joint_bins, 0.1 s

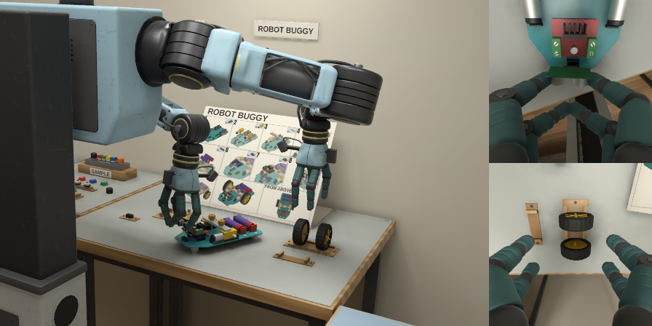R joints 62 68 -77 102 -103 80 -145, 450 -335 130, 0 0 -100, 100 -1 0, 80, tips 19 -48 131, 19 48 131, -19 48 131, -19 -48 131. L joints 73 -2 -108 93 -101 77 -18, 274 -78 69, -13 7 -99, -45 -89 0, 34, tips 19 24 130, 19 -27 132, -19 -5 125, -19 5 125. Torso joints 780. Base. Camera -739 -737 534, 87 42 -25, 45 -89 4

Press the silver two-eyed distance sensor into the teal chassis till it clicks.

128 128 128 128 128 128 128 184 128 128 128 128 128 128 128 128 128 128 128 128 128 128 128 128 128 128 128 46 128 128 128 128 128 128 128 128 128 128 128 128 128 128 128 128
